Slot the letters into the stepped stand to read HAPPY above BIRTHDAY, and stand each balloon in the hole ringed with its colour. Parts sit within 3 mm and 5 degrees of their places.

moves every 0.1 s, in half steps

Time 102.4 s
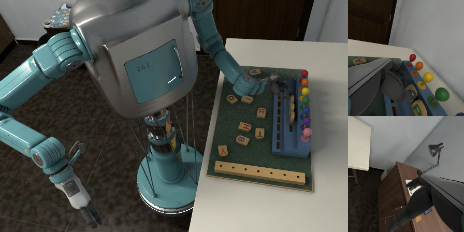C551 R408711340500600500553500415096t515488623i521606624m504606625e335658401 L591740468578551464463492408023t515480624i515427625m507456567e513703525

L496498532541556467500
L497502538541558465500m500500504e537440584
L497502540541558465500e547434575
L499504542541558467500
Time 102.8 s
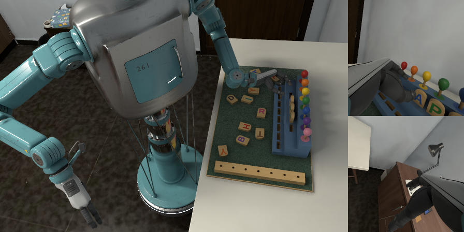C551 R408711340500600500553500415096t515488623i521606624m504606625e335658401 L590740475571546447432530433023t515480624i515426625m507456573e520691542

L500506542541558467500m500500501
L502508545541558467500
L502508545541558465500
L502508545541558465500
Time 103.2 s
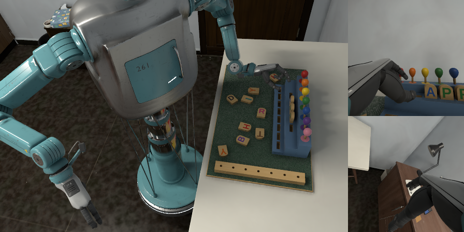C551 R408711340500600500553500415096t515488623i521606624m504606625e334658401 L589742484558549434424561478023t515480624i515426625m507456574e530678550

L502508545541558465500
L504510543543558467500
L504510543543558467500
L504510543541558465500
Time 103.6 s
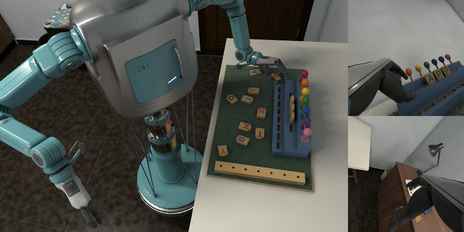C551 R408711340500600500553500415096t515488623i521606624m504606625e334658401 L589744491543557430438575523023t515480624i515426625m507456574e540670550

L502510543541558465500
L502512543541558467500
L502514543541558467500
L503514541541558467500
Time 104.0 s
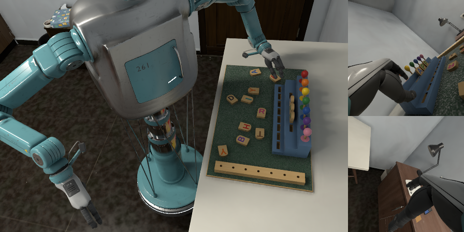C551 R408711340500600500553500415096t515488623i521606624m504606625e334658401 L589747502528570434481571568023t515480624i515426625m507456574e547667546

L503514541543558465500
L501516538543558465500
L501518538543558467500
L501518536541558467500
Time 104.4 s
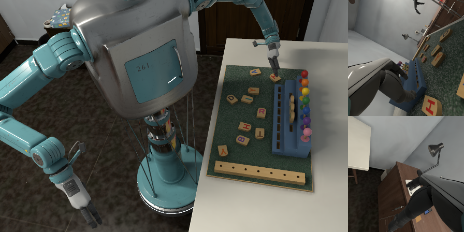C551 R408711340500600500553500415096t515488623i521606624m504606625e335658401 L589751511522582448529546584023t515480624i515426625m507456574e553664542

L502518534541558467500
L500520530541556467500
L499520526538552469500
L499520520529540478500
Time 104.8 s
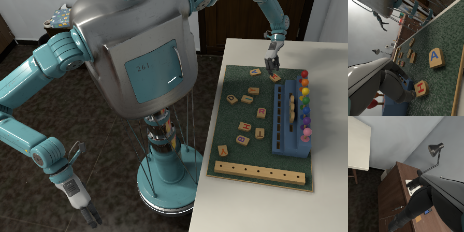C551 R408711340500600500553500415096t515488623i521606624m504606625e335658401 L589755518524590463568511573023t515480624i515426625m507456574e559656540

L500520514520526486500
L499514508511514493500
hold
L500500500500500500500
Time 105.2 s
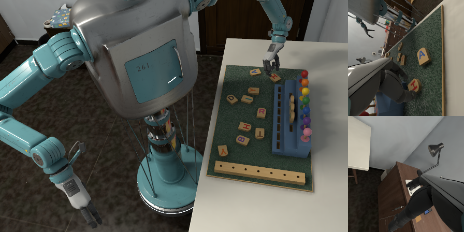C551 R408711340500600500553500415096t515488623i521606624m504606625e335658401 L589758520526591469577500564023t515480624i515426625m507456574e560655539

hold
hold
L498514498t500503500i500497500
L498526498
L498530500i500498500
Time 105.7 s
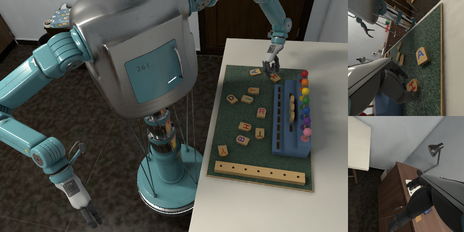C551 R408711340500600500553500415096t515488623i521606624m504606625e335658401 L589760520526591469577500564026t515482624i515424625m507456574e559658539

L500526500
L500516500
hold
hold
